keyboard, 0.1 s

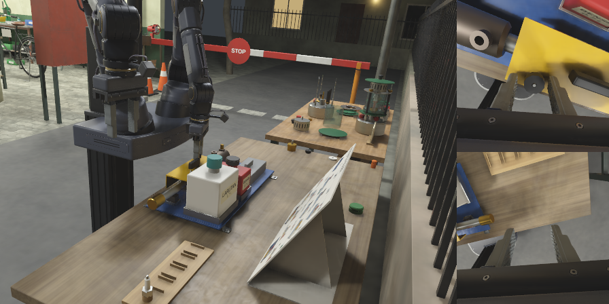R -216 256 792, 0 100 0, -57 0 -82, 48. L -75 480 1257, 0 100 0, -15 0 -99, 41. Base. Camera 592, 3 35 94, 100 -7 0

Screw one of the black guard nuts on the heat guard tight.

L> q6 x9
